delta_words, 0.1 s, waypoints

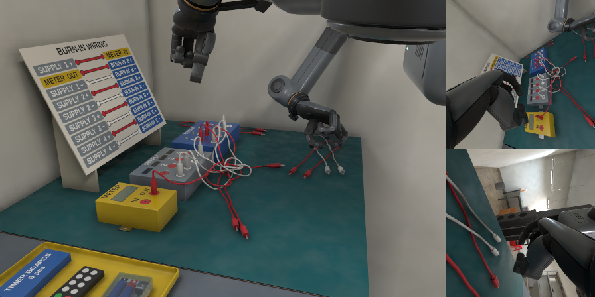R 269 354 959, -2 69 -72, 91 -29 -30, 7, tips 17 30 107, 25 63 109, 6 44 75, -13 40 67. L -54 131 706, -16 99 5, 21 9 -97, 7, tips 17 -30 108, 25 -63 109, 6 -44 75, -13 -40 66. Base. Camera 424, 0 35 94, 100 0 0

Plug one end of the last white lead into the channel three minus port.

R right 1 down 21 near 1 tipaway 0 close 1t500500500i500499499m500500500r500501499 L right 0 ccw 1 open 1t500500500i500499500m500500500r500500500 B500500500
